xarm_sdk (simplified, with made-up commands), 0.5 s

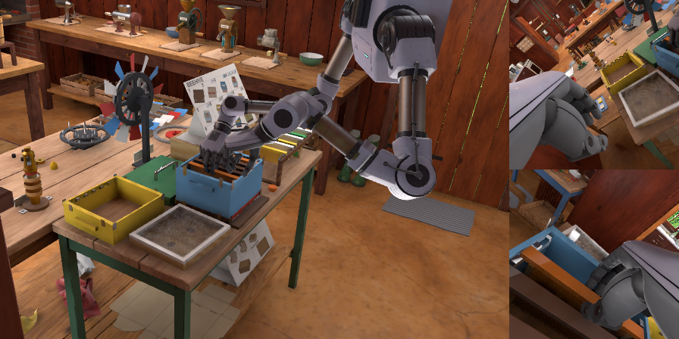R 500 -159 166, 7 8 -99, 47 88 10, 19, tips 16 31 124, 22 65 125, 5 64 125, -12 43 56, -28 40 51. L 432 299 407, 8 -5 -100, -87 48 -10, 23, tips 15 -28 124, 22 -66 125, 5 -66 125, -11 -40 66, -27 -38 59. Base. Camera 484 1374 962, -8 -89 -46, -100 5 8
right.set_servo_cartesian([500.3, -158.5, 165.6, 174.0, 1.2, 151.6])
right.set_gripper_position(167)
right.move_thumb(15.7, 30.8, 123.6)
right.move_index(22.1, 65.3, 125.5)
right.move_middle(5.0, 64.1, 125.2)
right.move_ring(-11.8, 42.8, 56.1)
right.move_little(-27.8, 40.2, 51.0)
left.set_servo_cartesian([431.6, 299.3, 406.9, -174.5, -0.2, -119.0])
left.set_gripper_position(201)
left.move_thumb(14.5, -28.1, 124.2)
left.move_index(22.2, -66.0, 124.9)
left.move_middle(5.0, -65.7, 124.9)
left.move_ring(-11.3, -39.8, 65.8)
left.move_little(-27.1, -37.9, 59.0)
base.move(0.0, 0.0, 0.0)

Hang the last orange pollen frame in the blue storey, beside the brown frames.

right.set_servo_cartesian([494.1, -166.7, 190.3, 174.4, 0.9, 153.2])
right.set_gripper_position(224)
right.move_thumb(15.8, 24.5, 124.7)
right.move_index(22.1, 64.9, 125.8)
right.move_middle(5.0, 63.8, 125.2)
right.move_ring(-11.6, 42.4, 56.0)
right.move_little(-27.6, 40.4, 51.0)
left.set_servo_cartesian([431.4, 299.0, 406.7, -174.5, -0.2, -119.0])
left.set_gripper_position(204)
left.move_thumb(14.5, -28.2, 124.2)
left.move_index(21.9, -66.0, 124.8)
left.move_ring(-11.6, -40.5, 65.2)
left.move_little(-27.2, -38.1, 58.8)
base.move(0.0, -0.1, 0.0)
